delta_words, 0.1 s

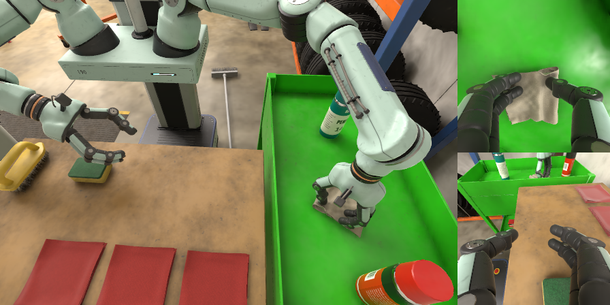R -295 448 376, 82 57 -8, -16 8 -98, 60, tips 0 -42 177, 15 41 178, -15 41 178. L 280 575 239, 1 100 -2, -72 2 70, 44, tips 0 34 176, 15 -33 178, -15 -33 178. Camera 1345, -2 80 60, 100 2 0

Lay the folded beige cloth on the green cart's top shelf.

R right 1 near 1 open 1t500500500i500500500m500500500 L down 6 tipaway 0 open 1t500501501i500500500m500500500
